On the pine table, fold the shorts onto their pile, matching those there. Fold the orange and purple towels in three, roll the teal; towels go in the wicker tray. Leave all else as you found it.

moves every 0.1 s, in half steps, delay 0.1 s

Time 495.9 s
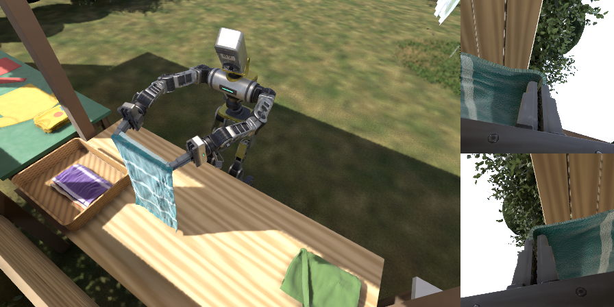C548 R401660410470511405505599510003e423678530 L459658374422510438494401491003e541678463

L500500500
hold
hold
hold
hold
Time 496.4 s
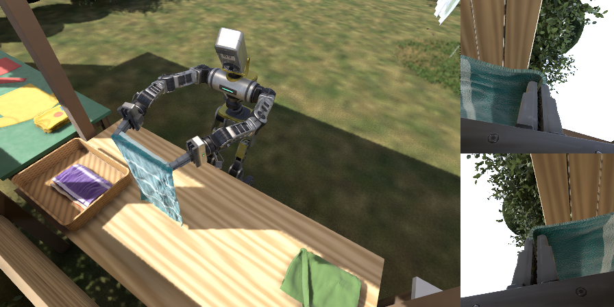C548 R401660409470511405505599510003e424678530 L459658374422510438494401491003e541678463

hold
hold
hold
hold
hold
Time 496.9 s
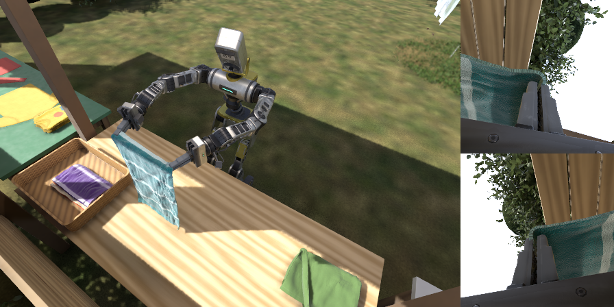C548 R401660409470511405505599510003e423678530 L459658374422510438494401491003e541678463

hold
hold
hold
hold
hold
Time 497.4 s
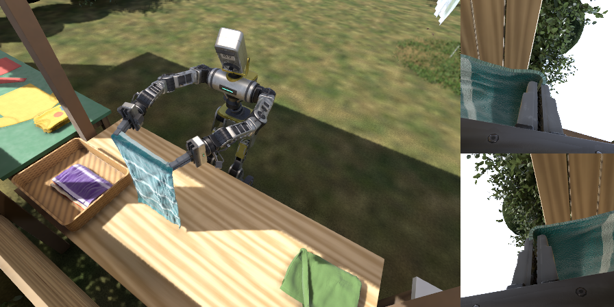C548 R401660410470511405505599510003e423678530 L459658374422510438494401491003e541678463

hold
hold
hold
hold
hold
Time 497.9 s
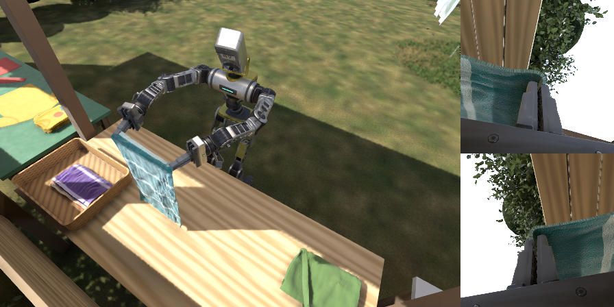C548 R401660410470511405505599510003e423678530 L459658374422510438494401491003e541678463

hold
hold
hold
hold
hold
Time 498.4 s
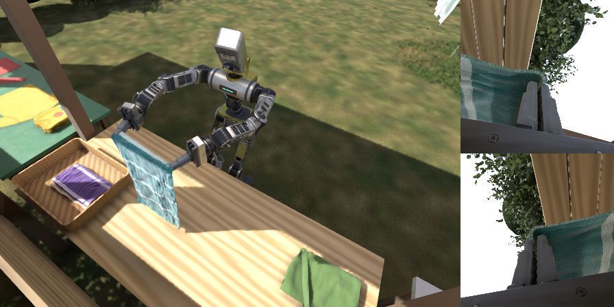C548 R401660410470511405505599510003e423678530 L459658374422510438494401491003e541678463

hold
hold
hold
R500510500 L500508500502500500500
R500522502502500498500 L502520502
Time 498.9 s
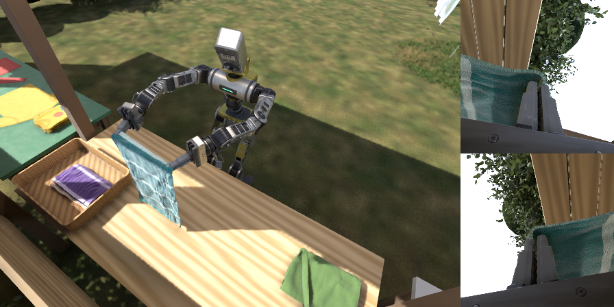C548 R401660410470511405505599510003e423678530 L459659374422510439494401491003e541678463

R503534504505500495500 L505534503506502497500
R507540509507500495500 L507542509507504495500e535516489
R511544521511500494500 L513544518511504494500
R516546530515500492500e467508527 L516546530515504492500
R519544534515500490500 L521544533515504492500
